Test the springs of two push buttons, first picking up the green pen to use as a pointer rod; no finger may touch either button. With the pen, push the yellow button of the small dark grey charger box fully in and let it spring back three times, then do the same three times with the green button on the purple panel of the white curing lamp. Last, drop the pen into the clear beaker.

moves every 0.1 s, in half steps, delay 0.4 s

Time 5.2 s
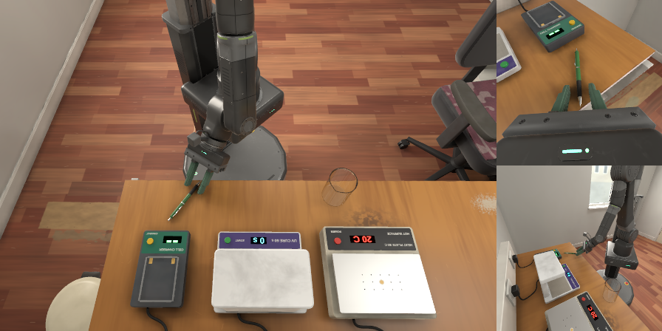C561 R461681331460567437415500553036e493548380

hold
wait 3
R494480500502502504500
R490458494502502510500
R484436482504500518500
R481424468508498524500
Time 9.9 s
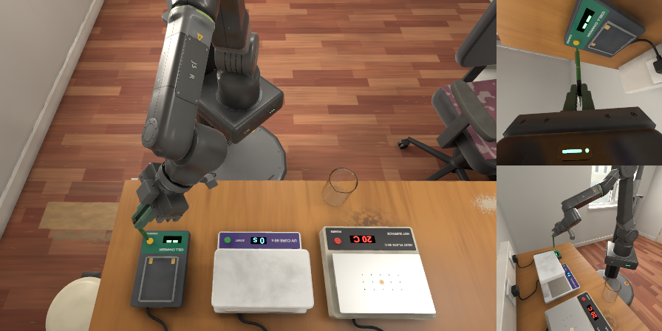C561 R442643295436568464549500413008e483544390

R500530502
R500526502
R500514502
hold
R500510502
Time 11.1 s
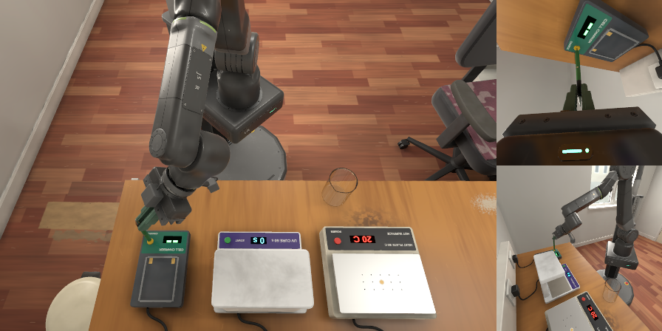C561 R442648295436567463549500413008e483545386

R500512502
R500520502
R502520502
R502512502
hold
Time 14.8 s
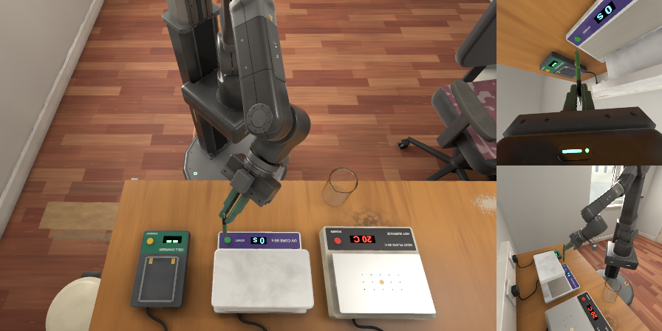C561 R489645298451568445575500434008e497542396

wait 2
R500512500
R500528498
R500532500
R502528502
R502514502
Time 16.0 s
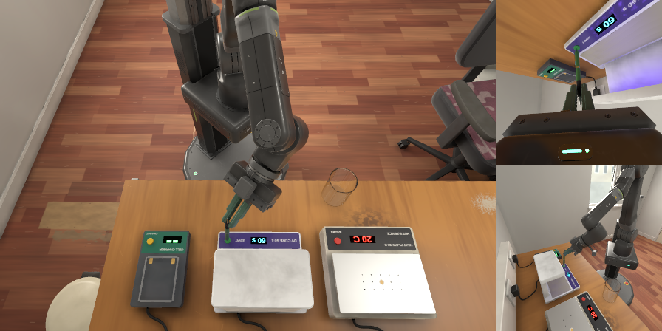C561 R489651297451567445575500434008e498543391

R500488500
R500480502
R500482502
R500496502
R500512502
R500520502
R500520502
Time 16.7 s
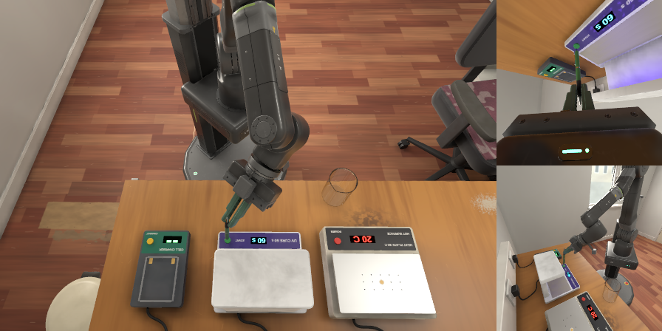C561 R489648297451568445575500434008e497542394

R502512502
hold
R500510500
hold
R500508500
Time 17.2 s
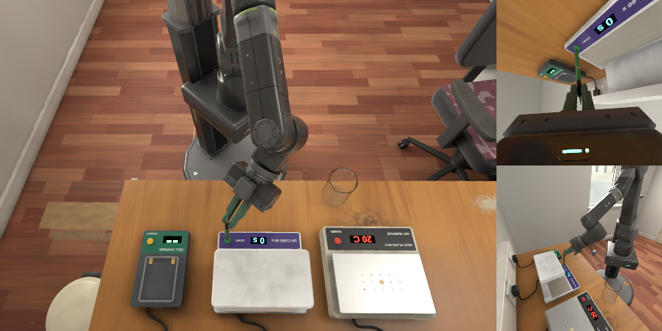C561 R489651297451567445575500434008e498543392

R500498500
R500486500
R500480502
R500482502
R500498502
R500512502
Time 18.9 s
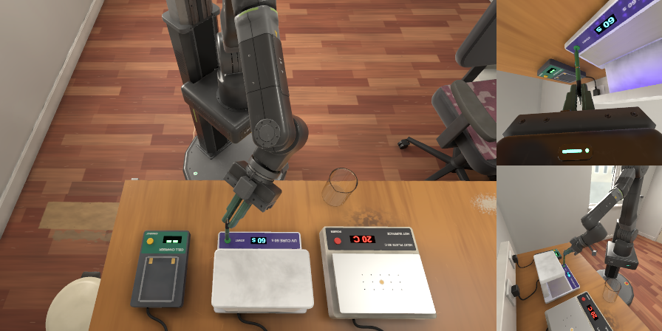C561 R489651297451567444575500434008e498543391

R581448541500476500500
R589460545500478500500
R591466547500480500500
R593470548500482498500
R593472548500484498500
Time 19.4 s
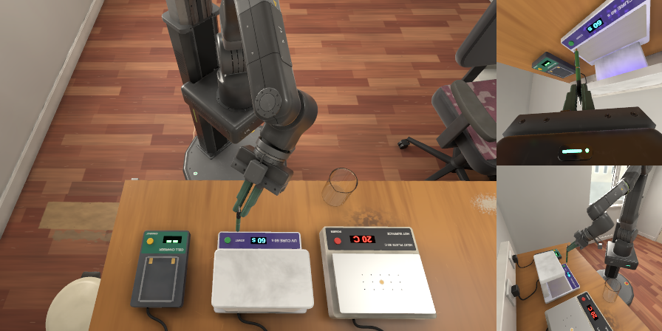C561 R498639301459568439583500445008e496539405

R593476548500484500500
R593480548500482500500
R595484548500482500500
R595486550500480500500
R597490550500478500500
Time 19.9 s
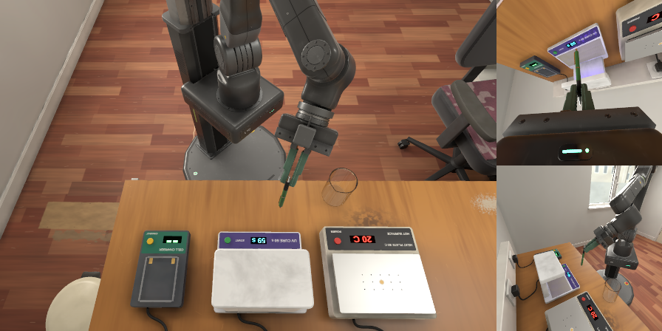C561 R523630314471568433592500460008e496537417

R593494548500476498500
R569504535500478498500
R544510521500482500500
R520508510
hold
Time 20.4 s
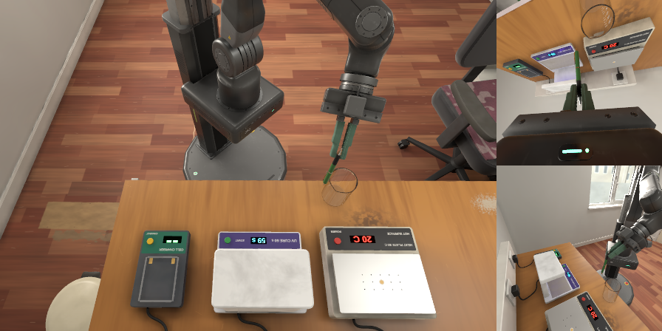C561 R549626327483568428597500478008e498537421

hold
R498500500
hold
hold
R498500500
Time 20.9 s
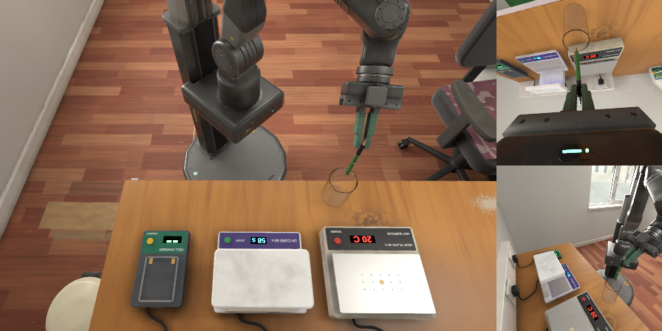C561 R560627332492568427599500490008e500537421

R498500498
hold
R498500500
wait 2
R500524500
R500550500
R502566498500498500500
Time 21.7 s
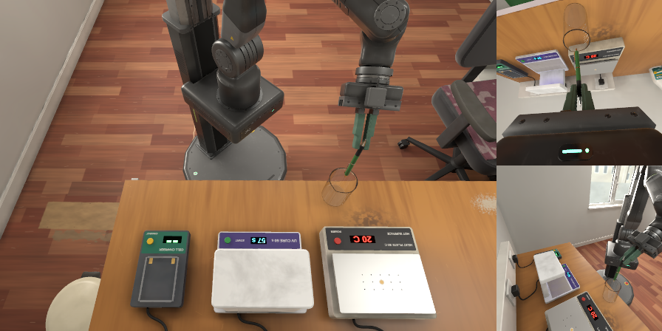C561 R560627332492568427599500490008e500537421

R500572500
R500574500
R500572500
R500558500
R498540500
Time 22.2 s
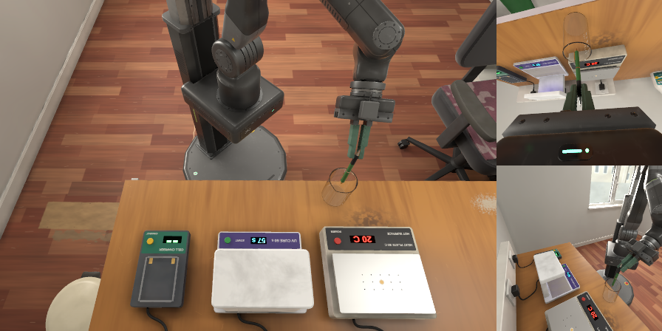C561 R560638331493568427600500490008e504538417

R498520500
hold
hold
hold
hold
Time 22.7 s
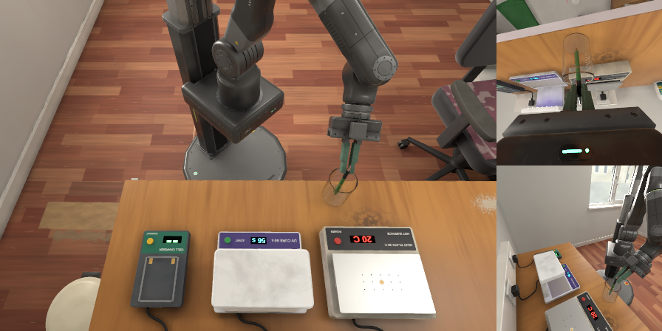C561 R560654331493568427600500490008e515541408

R500498500500500500532
hold
hold
R498500502
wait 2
R500496502500500500517
R500478510
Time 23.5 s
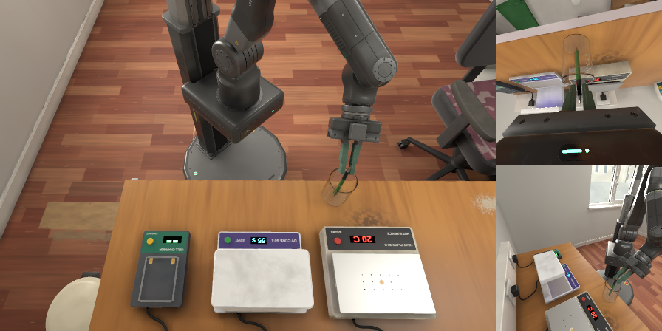C561 R560654331493568427600500490022e515541408

R502458520500500500518
R502436530
R503424536500500500518
R503422542
R503428544500500500518
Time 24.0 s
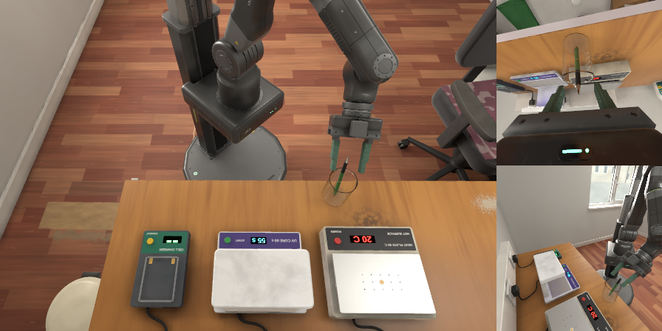C561 R560651332493568427600500490067e514541409

R501442538
R502458528
R500478514
R500492504
hold
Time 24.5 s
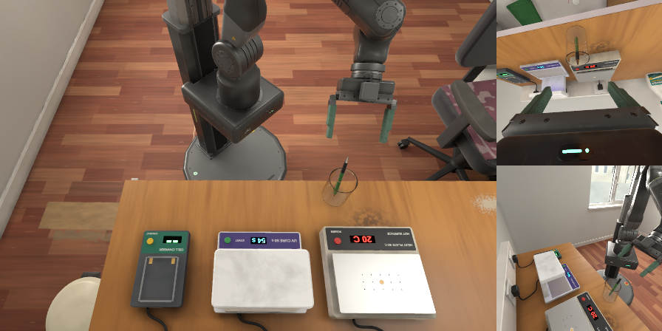C561 R561632343493568427600500491110e500537422

hold
hold
hold
hold
hold
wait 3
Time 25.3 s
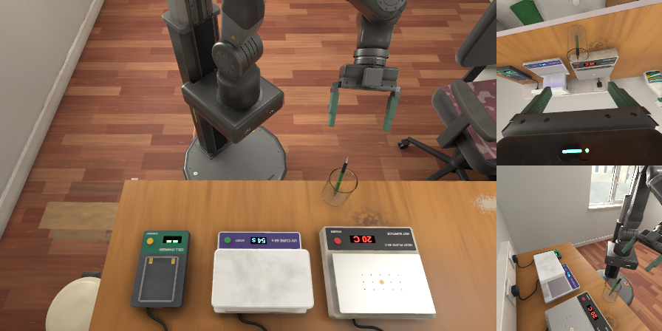C561 R561628345493568427600500490110e496536425

hold
hold
hold
hold
hold
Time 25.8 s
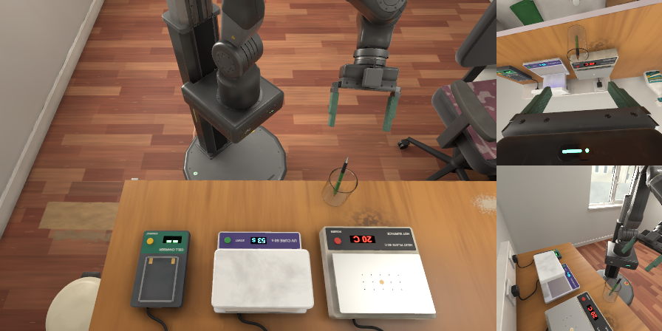C561 R561628345493568427600500490110e496536425

hold
hold
hold
hold
hold
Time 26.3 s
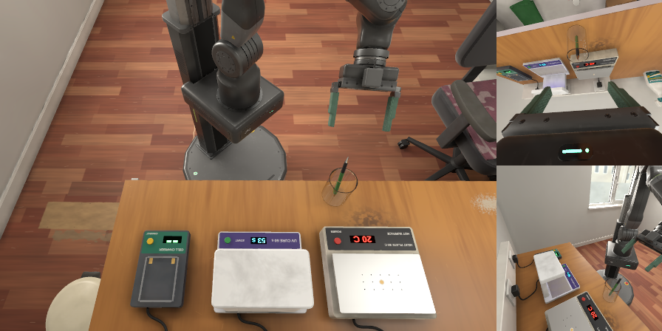C561 R561628345493568427600500490110e496536425

done
